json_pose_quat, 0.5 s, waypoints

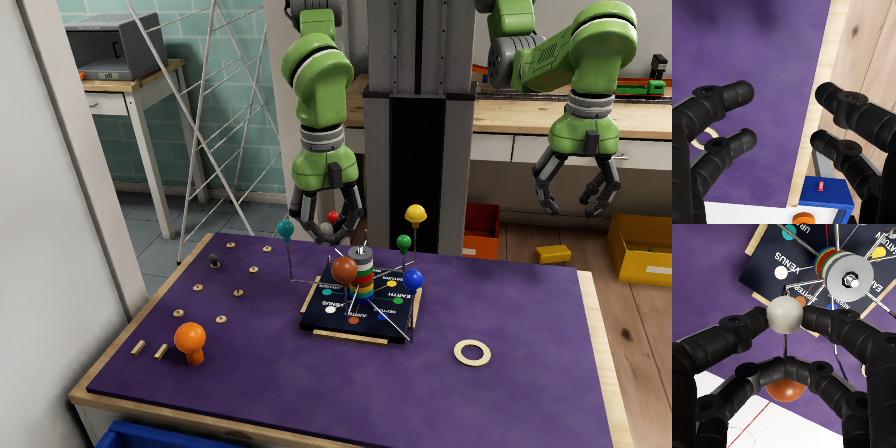R 548 -56 974, 0 0 -100, -59 81 0, 16, tips 18 -15 145, 18 17 146, -18 4 142, -18 -5 142. L 407 304 984, 0 0 -100, -11 99 0, 38, tips 19 27 146, 18 -27 146, -18 -27 146, -18 27 146. Base. Camera 1203 155 1408, -82 -25 -52, -26 96 -6
{"right": {"position": [0.548, -0.056, 0.974], "rotation": [0.001, 0.310, -0.951, 0.000], "gripper": 0.016, "thumb": [0.018, -0.015, 0.145], "index": [0.018, 0.017, 0.146], "middle": [-0.018, 0.004, 0.142], "ring": [-0.018, -0.005, 0.142]}, "left": {"position": [0.407, 0.304, 0.984], "rotation": [0.001, 0.054, -0.999, 0.000], "gripper": 0.038, "thumb": [0.019, 0.027, 0.146], "index": [0.018, -0.027, 0.146], "middle": [-0.018, -0.027, 0.146], "ring": [-0.018, 0.027, 0.146]}, "base": [0.000, 0.000, 0.000]}

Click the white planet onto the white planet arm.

{"right": {"position": [0.550, -0.053, 0.954], "gripper": 0.002, "thumb": [0.019, 0.020, 0.123], "index": [0.019, -0.032, 0.110], "middle": [-0.018, -0.033, 0.112], "ring": [-0.018, 0.032, 0.113]}, "left": {"middle": [-0.018, -0.026, 0.146]}}
